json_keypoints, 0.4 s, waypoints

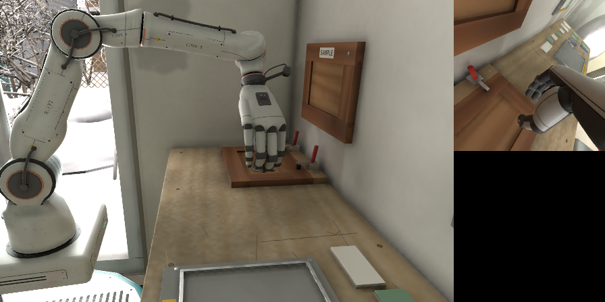R 647 -20 72, -2 21 -98, 9 -97 -21, 56, tips 22 28 177, 30 105 178, 6 105 178, -18 106 173, -39 109 155. Camera 383 -781 356, 19 93 -32, 98 -20 0
{"arm": {"points": [648.5, -44.9, 189.0, 643.3, 16.6, 79.4, 649.8, -57.0, 63.8], "thumb": [21.6, 28.4, 176.6], "index": [29.5, 104.9, 178.1], "middle": [5.5, 105.5, 177.7], "ring": [-17.8, 105.7, 173.1], "little": [-39.2, 108.6, 154.8]}}

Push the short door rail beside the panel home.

{"arm": {"points": [659.4, -60.2, 153.3, 665.1, 3.1, 44.6, 658.5, -71.0, 27.9], "thumb": [21.7, 27.9, 176.6], "index": [29.7, 104.6, 177.5], "middle": [5.5, 105.4, 177.7], "ring": [-17.8, 105.5, 173.1], "little": [-39.2, 108.5, 154.8]}}
